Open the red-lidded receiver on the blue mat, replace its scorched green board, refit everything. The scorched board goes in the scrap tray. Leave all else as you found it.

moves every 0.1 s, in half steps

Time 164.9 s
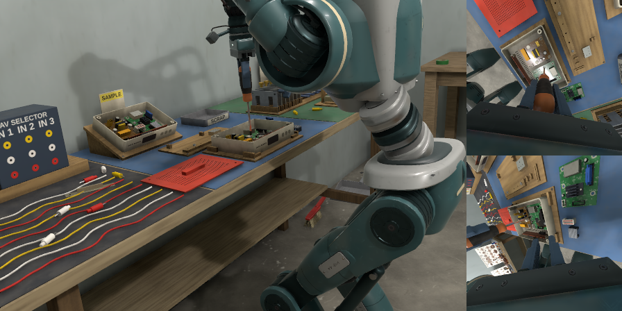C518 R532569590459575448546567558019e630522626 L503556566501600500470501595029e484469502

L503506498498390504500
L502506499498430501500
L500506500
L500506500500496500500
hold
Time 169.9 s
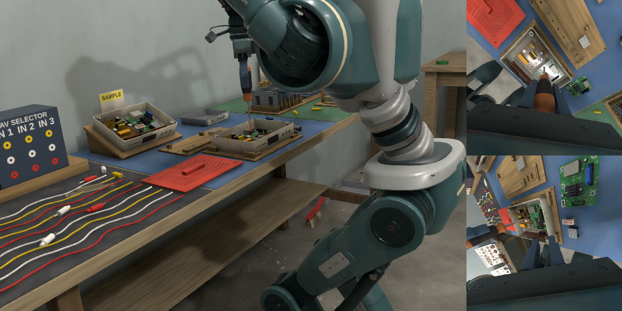C518 R532569591459575448546567558019e630523626 L503556567500600499491501600029e481473502

L501506497499382503500
L501506497498390501500
L500506500498430501500
L500506500500472500500
hold
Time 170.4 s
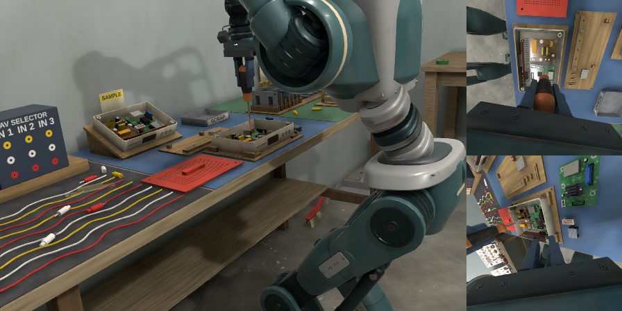C518 R532569591459575448546567558019e630523626 L504556566500600499434501575029e488467502

hold
L498496501500518500500
L498488501500542500500
L498488501502574499500
L499494503503602498500
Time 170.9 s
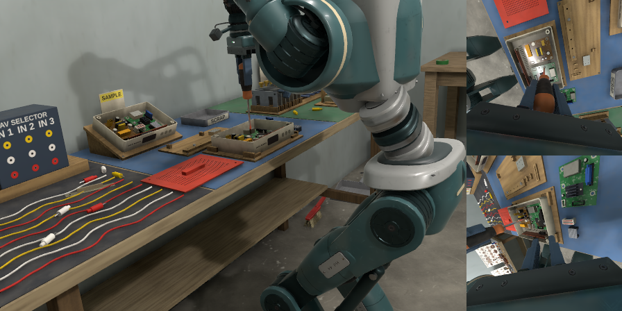C518 R532569591459575448547567558019e630523626 L504554566500600499471501596029e485469501

L498498504502614499500
L498500504503618501500
L501500504502618499500
L502500503502616499500e472530502
L502500503502616499500
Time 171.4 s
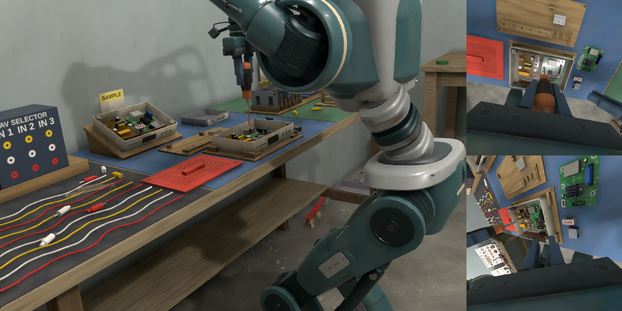C518 R532569591459575448547567558019e630522626 L504554567500600500573500568029e475478502

L503500501502618499500
L503500501502618499500
L503500501502618499500e481530501
L503500501502618499500
L504500499502618499500
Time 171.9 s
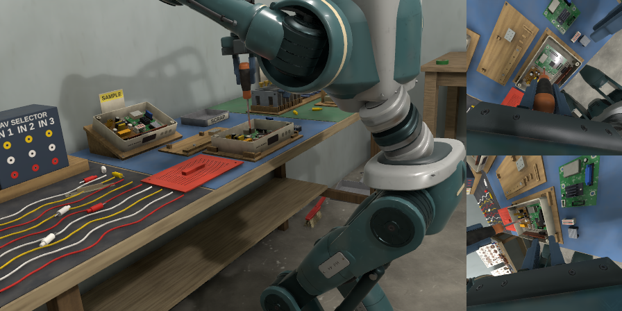C518 R532569591459575448547567558019e630523626 L504554568500600501593500464029e469487502

L503500498502618499500
L503500498502618499500e487524502
L502500499502618499500
L501500497502616499500
L499500496502616499500
